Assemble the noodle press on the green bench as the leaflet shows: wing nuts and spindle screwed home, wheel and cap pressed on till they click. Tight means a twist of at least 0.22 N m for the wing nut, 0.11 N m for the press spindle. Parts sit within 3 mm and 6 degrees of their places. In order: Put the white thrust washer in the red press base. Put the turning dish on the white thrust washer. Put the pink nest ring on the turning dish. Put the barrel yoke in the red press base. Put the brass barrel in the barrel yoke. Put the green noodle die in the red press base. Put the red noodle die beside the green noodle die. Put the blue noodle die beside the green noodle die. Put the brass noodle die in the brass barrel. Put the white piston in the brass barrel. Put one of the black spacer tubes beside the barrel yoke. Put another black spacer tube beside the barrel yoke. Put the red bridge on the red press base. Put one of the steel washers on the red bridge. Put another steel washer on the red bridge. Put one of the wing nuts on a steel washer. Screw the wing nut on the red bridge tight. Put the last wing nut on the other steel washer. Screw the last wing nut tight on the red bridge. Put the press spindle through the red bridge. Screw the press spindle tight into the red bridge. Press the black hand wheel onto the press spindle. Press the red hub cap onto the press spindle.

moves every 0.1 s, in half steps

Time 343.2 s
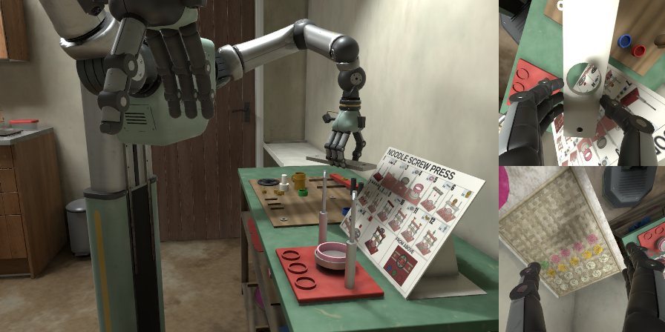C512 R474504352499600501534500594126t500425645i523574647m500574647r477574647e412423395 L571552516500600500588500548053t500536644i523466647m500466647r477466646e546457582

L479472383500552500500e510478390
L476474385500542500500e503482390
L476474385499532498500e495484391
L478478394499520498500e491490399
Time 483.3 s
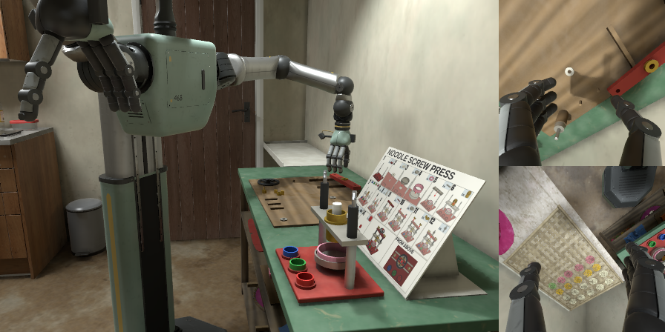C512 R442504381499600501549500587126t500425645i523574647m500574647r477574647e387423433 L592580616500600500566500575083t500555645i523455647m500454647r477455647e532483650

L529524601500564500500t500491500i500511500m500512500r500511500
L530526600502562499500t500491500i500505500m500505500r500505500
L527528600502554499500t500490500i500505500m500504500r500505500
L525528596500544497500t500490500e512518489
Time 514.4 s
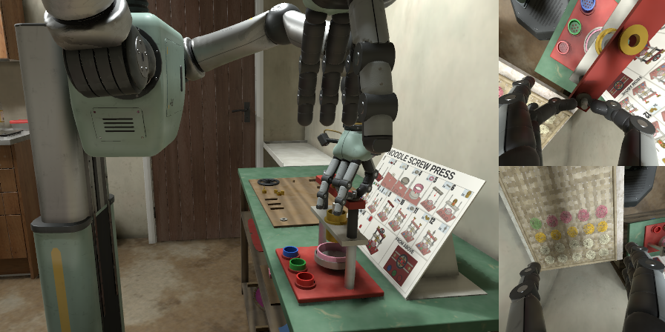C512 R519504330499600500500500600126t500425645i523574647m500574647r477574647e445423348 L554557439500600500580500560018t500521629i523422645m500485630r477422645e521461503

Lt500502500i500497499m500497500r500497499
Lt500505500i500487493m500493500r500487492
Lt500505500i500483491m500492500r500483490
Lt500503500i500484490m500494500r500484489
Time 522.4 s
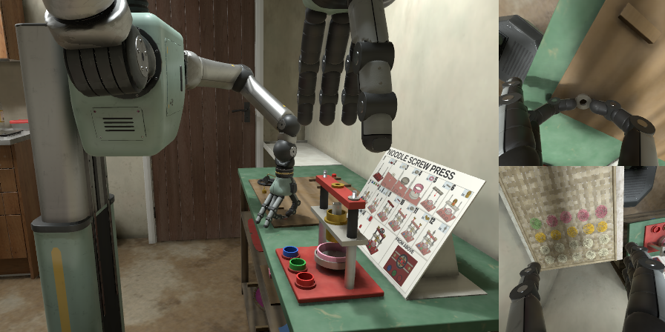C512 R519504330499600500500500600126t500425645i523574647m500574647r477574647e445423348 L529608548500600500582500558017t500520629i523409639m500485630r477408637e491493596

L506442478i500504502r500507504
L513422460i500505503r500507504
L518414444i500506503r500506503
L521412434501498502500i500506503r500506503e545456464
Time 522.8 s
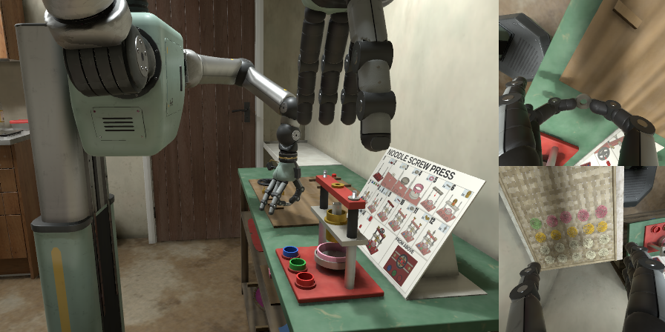C512 R519504330499600500500500600126t500425645i523574647m500574647r477574647e445423348 L531593540500600499582500558017t500520629i523414641m500486630r477416642e494488594

L524412429
L525414426i500505502r500504502
L524418425500498500500e548438444
L525420424i500504502e547414430
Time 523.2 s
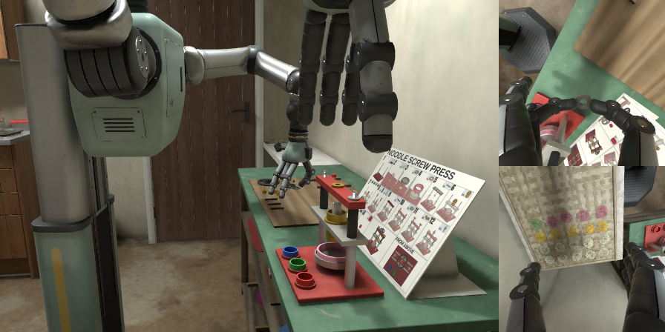C512 R519504330499600500500500600126t500425645i523574647m500574647r477574647e445423348 L536576526500600500581500558017t500520629i523420644m500486630r477420644e504476584

L527418422e540420427
L524422422500498500500e532426426
L526424418e528434424
L527428420e525448424
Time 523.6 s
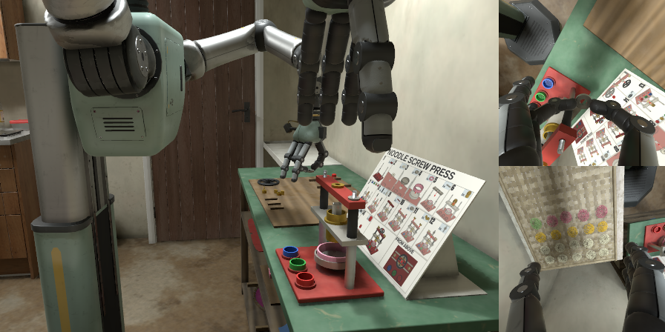C512 R519504330499600500500500600126t500425645i523574647m500574647r477574647e445423348 L543557506500600500580500560017t500520629i523422645m500486630r477421644e511459567

L525442424e518448421
L523458430e516458425
L519478438e518482437
L514494449
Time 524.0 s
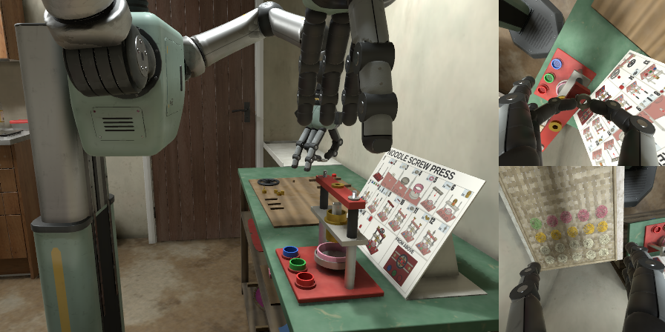C512 R519504329499600500500500600126t500425645i523574647m500574647r477574647e445423348 L548547490500600500580500559017t500520629i523423645m500486630r477421644e515450552

L509504468
L505506484
L501504494
hold
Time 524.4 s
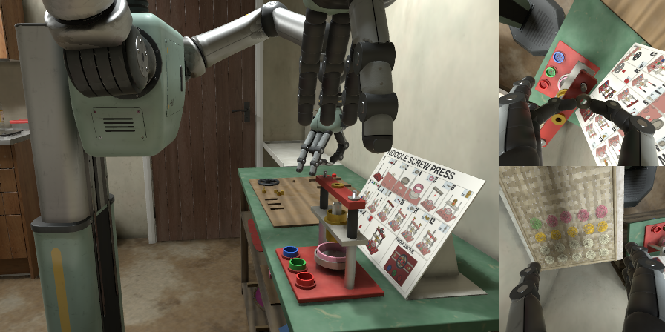C512 R519504330499600500500500600126t500425645i523574647m500574647r477574647e445423348 L550548484500600500580500559017t500520629i523423645m500486630r477421644e517451547

hold
hold
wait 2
L498498504
hold
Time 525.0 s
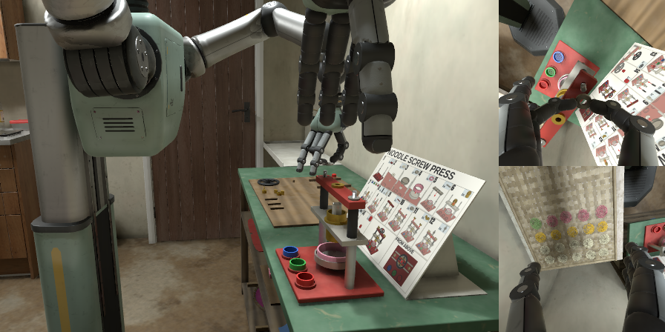C512 R519504330499600500500500600126t500425645i523574647m500574647r477574647e445423348 L550548485500600500580500559017t500520629i523423645m500486630r477421644e517451547

hold
L497500502
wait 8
L493506510
L488514514
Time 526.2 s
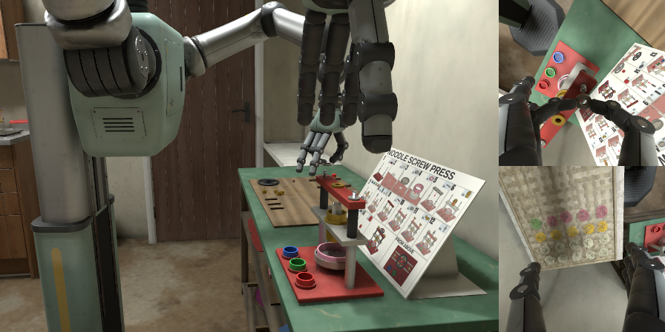C512 R519504330499600500500500600126t500425645i523574647m500574647r477574647e445423348 L549549485500600500580500559017t500520629i523423645m500486630r477421644e517452548

L490516513
L495516506
L497514502
L498512501
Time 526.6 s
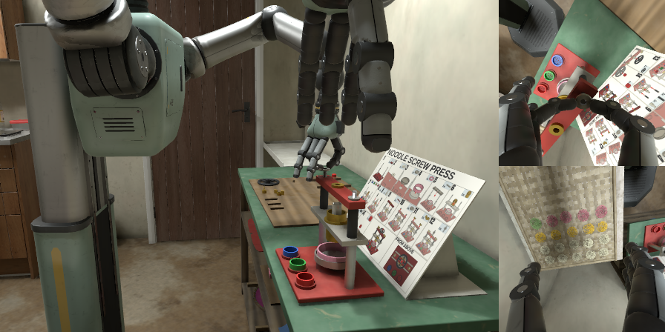C512 R519504330499600500500500600126t500425645i523574647m500574647r477574647e445423348 L548553487500600500580500559017t500520629i523423645m500486630r477421644e518454549

hold
hold
hold
L497508502
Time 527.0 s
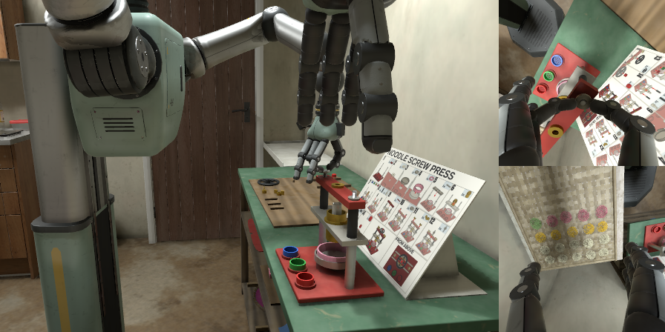C512 R519504330499600500500500600126t500425645i523574647m500574647r477574647e445423348 L548554487500600500580500559017t500520629i523423645m500486630r477421644e518454549

L497514502t500497499m500505498
L497514502t500499499m500502499
L500508503t500501500m500499500
L498504501
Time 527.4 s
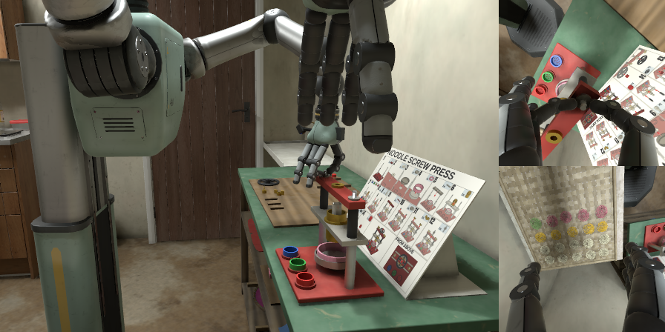C512 R519504330499600500500500600126t500425645i523574647m500574647r477574647e445423348 L548557487500600500580500559017t500520629i523423645m500485631r477421644e519456549

L497500502t500502500m500498500
Lt500503500i500493496m500496500r500493497
Lt500506500i500486492m500492500r500485492
Lt500504500i500486492r500484490
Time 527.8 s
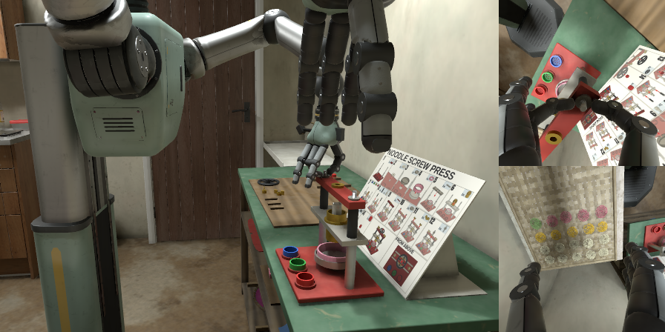C512 R519504330499600500500500600126t500425645i523574647m500574647r477574647e445423348 L548557487500600500580500559024t500523629i523417642m500481631r477415642e519456549

Li500487492r500487491
Li500489493r500490492
L498494501i500491493r500493495
L498476501i500493495r500495496
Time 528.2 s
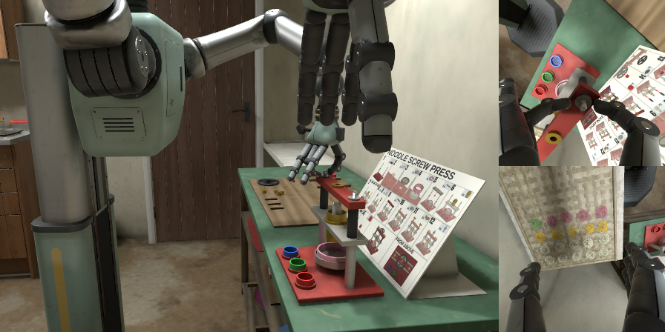C512 R519504330499600500500500600126t500425645i523574647m500574647r477574647e445423348 L548557487500600500580500559031t500526628i523401633m500477631r477400631e519456549

L496458505
L492456523r500499499
L486466548e476478535
L479490576500502500500e470490560
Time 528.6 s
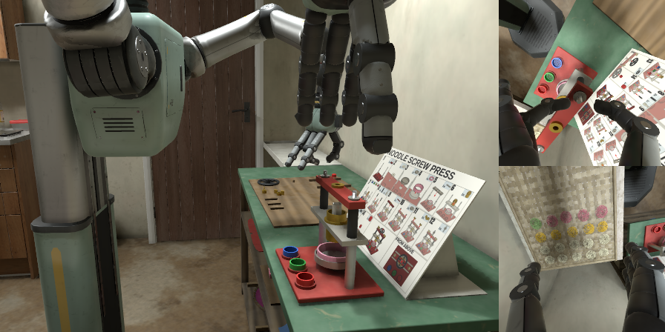C512 R519504329499600500500500600126t500425645i523574647m500574647r477574647e445423348 L548549490500600500580500559032t500526629i523398630m500477631r477398629e515451554

L475516596500504500500e468508577
L472532606500508500500e462518583
L472536609500510500500e457522582
L472538609500514500500
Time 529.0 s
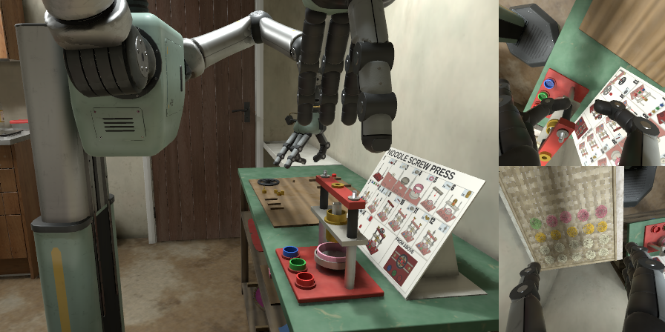C512 R519504330499600500499500600126t500425645i523574647m500574647r477574647e445423348 L542554514500600500583500555032t500526629i523398630m500477631r477397629e506454573

L472536606500516500500
L472538606501516502500
L472538606501518502500e444528565
L473536603500520500500e440532560
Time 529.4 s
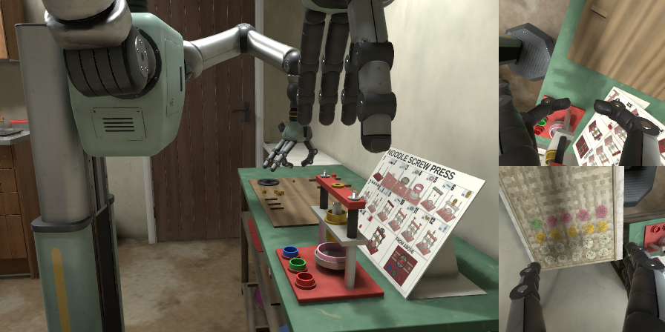C512 R519504330499600500500500600126t500425645i523574647m500574647r477574647e445423348 L536563537500600500590500544032t500526629i523398630m500477631r477397629e493461589

L474532592500518500500e440546557
L480524570502514499500e456542541
L486516548502510499500
L495506524
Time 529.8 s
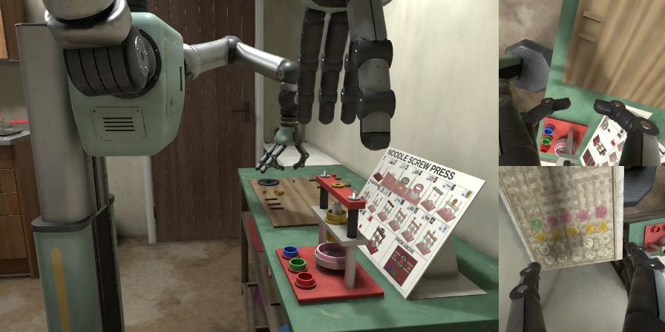C512 R519504330499600500500500600126t500425645i523574647m500574647r477574647e445423348 L532568553500600500594500533032t500526629i523398630m500477631r477397629e482469599

hold
L499500498
hold
hold
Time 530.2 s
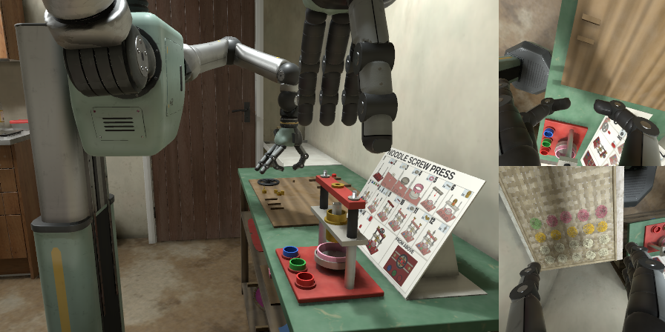C512 R519504330499600500500500600126t500425645i523574647m500574647r477574647e445423348 L532569554500600500594500533032t500526629i523398630m500477631r477397629e482470600

hold
L497498500
hold
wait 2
Lt500505507i500503503m500494506r500504504
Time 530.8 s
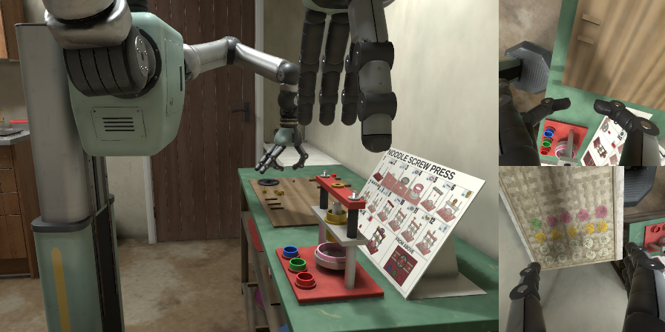C512 R519504330499600500500500600126t500425645i523574647m500574647r477574647e445423348 L532569554500600500594500533032t500526629i523398630m500477631r477397629e482470600

Lt500518515i500512509m500479515r500513510
Lt500537517i500521514m500461516r500521514
Lt500539511i500524514m500458509r500523514
Lt500530503r500517508
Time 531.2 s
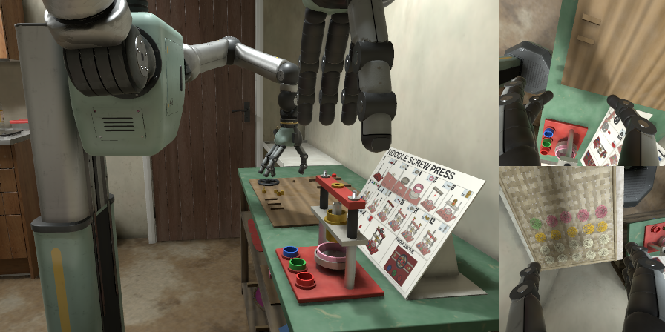C512 R519504330499600500500500600126t500425645i523574647m500574647r477574647e445423348 L532569554500600500594500533099t500556647i523416642m500440648r477416642e482470600

Lt500519498i500510504r500510504
Lt500510498m500496499
hold
L498498501t500499499i500502500m500501499r500502500
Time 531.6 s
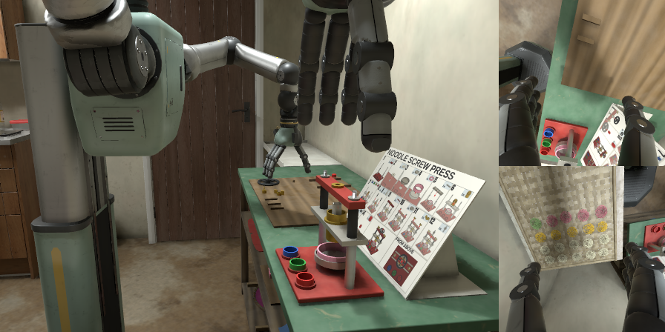C512 R519504330499600500500500600126t500425645i523574647m500574647r477574647e445423348 L532569554500600500594500533126t500575645i523426647m500427647r477426646e482470600

L496500511500502500500t500494500i500505500m500505500r500506500
L492504523500506500500t500491500i500508500m500508500r500509500
L488510537500508500500t500490500i500509500m500510500r500510500
L484512549500510500500t500490500i500510500m500510500r500510500
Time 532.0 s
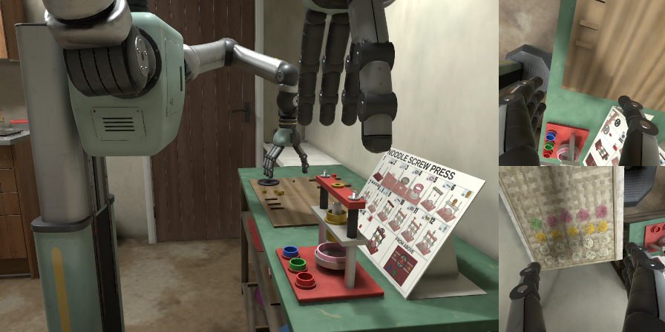C512 R519504330499600500500500600126t500425645i523574647m500574647r477574647e445423348 L531570558500600500596500529114t500566645i523435647m500435647r477436647e478471602

L483514560500512500500t500492500i500510500m500510500r500510500
L483516568500512500500t500494500i500511500m500510500r500511500
L481520572500514500500t500495499i500511500m500511500r500511500
L481520572500514500500t500494499i500511500m500511500r500511500
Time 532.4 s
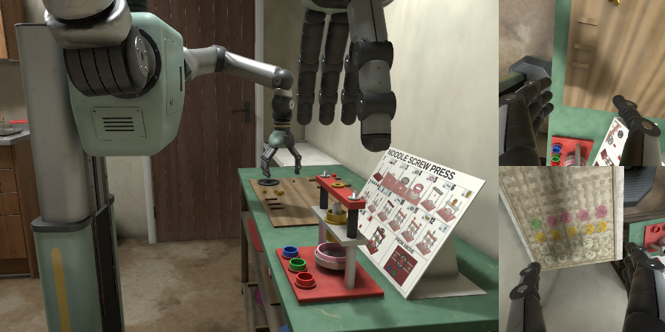C512 R519504330499600500500500600126t500425645i523574647m500574647r477574647e445423348 L528574573500600500598500520093t500558646i523448647m500448647r477449647e468477607

L480520570500512500500t500493499i500511500m500512500r500511500e452536519
L480518570500512500500t500492500i500512500m500512500r500512500e456536515
L481520572500512500500t500491500i500512500m500512500r500512500e462532513
L481520572502510499500t500490500i500512500m500511500r500512500
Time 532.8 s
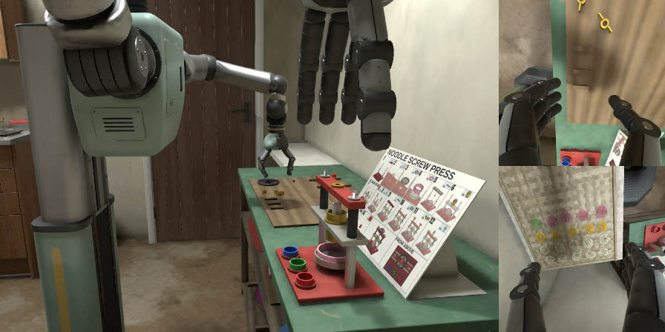C512 R519504330499600500500500600126t500425645i523574647m500574647r477574647e446423348 L525578587500600499599500512074t500552645i523460647m500460647r477460647e458484610

L480522570502510499500t500490500i500512500m500511500r500512500
L483522568500508500500t500490500i500511500m500511500r500510500
L482524569500508500500t500490500i500505500m500505500r500505500
L482526569502506499500t500489500i500504500m500505500r500504500
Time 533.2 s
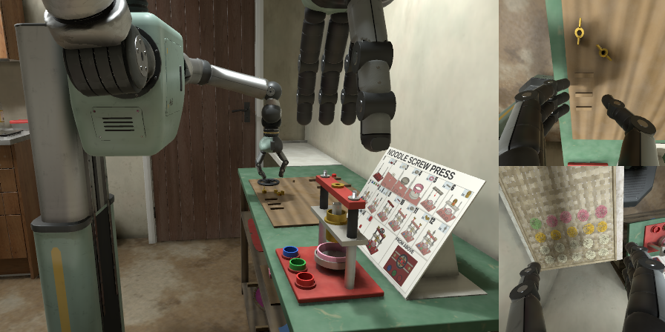C512 R519504330499600500500500600126t500425645i523574647m500574647r477574647e446423348 L521583602500600499600500505050t500541645i523473647m500473647r477473647e452488611

L484526565502504499500t500488500m500502500
L484526559502504499500t500498500r500501500
L487526552t500497499i500503499m500503499r500503499
L488526547t500498500i500501500m500501500r500501500
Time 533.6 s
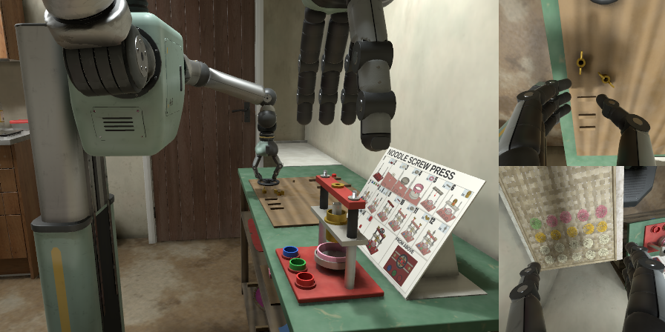C512 R519504330499600500500500600126t500425645i523574647m500574647r477574647e446423348 L518590618500600500600500501039t500532645i523476647m500476647r477476647e450489611

L489524538t500495500
L491520532t500495500i500499500m500499500r500499500
L494514525t500499500i500501500m500501500r500501500
L494510519t500496499i500502500m500502500r500502500
